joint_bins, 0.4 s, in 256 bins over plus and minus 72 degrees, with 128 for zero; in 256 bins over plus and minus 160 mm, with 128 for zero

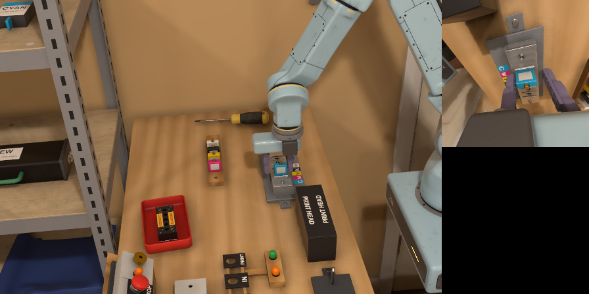R joints 26 22 22 129 -25 36 -92, 435 -53 920, 0 0 -100, 100 0 0, 42. Torso joints 496. Base. Camera 592 1047 1755, -1 -82 -57, -100 5 -7

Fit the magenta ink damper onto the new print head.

131 123 131 124 130 138 120 148 128 128 128 128
